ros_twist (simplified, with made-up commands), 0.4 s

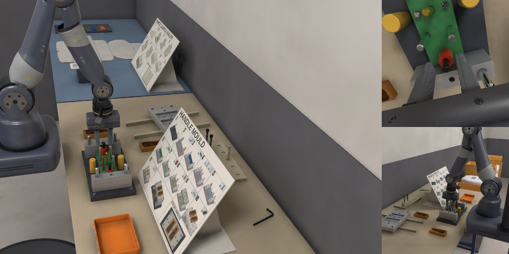R 327 -15 88, 0 0 -100, -100 0 0, 32. Base. Camera 159 -1294 899, 32 81 -49, 94 -32 7

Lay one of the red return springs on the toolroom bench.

twist: {linear: {x: 0.001, y: 0.000, z: -0.054}, angular: {x: 0.00, y: 0.00, z: 0.00}}
gripper: {position: 0.032}
cmd_vel: {linear: {x: 0.000, y: 0.000}, angular: {z: 0.000}}
